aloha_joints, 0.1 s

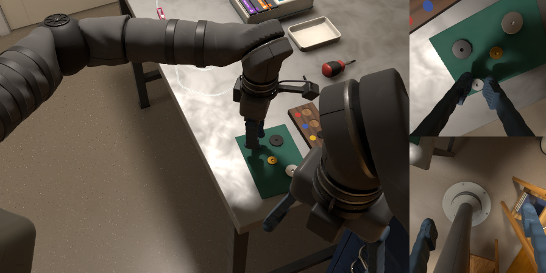R joints 106 37 -81 118 -113 124 -150, 400 -115 276, 0 0 -100, 19 -98 0, 124. L joints 75 32 -79 83 -139 111 -47, 595 177 40, 0 0 -100, -87 -50 0, 17. Camera 140 -214 847, 38 46 -80, 75 -67 -3
[1.315, 0.562, -1.385, 1.451, -2.424, 1.945, -0.814, 0.13, 1.852, 0.643, -1.413, 2.064, -1.969, 2.168, -2.618, 1.00]

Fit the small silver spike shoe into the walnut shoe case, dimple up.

[1.323, 0.552, -1.382, 1.427, -2.414, 1.937, -0.846, 0.11, 1.852, 0.644, -1.413, 2.064, -1.969, 2.168, -2.618, 1.00]
